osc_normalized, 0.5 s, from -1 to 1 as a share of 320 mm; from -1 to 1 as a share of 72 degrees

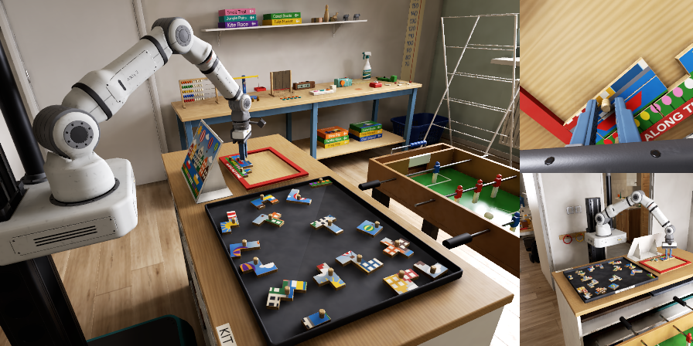R 593 333 35, -1 0 -100, -57 -82 0, 19. Base. Camera 235 -860 536, 30 85 -42, 93 -36 -5

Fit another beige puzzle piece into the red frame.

[0.000, -0.016, 0.074, 0.000, 0.000, -0.003, 0.65, 0.000, 0.000, 0.000]
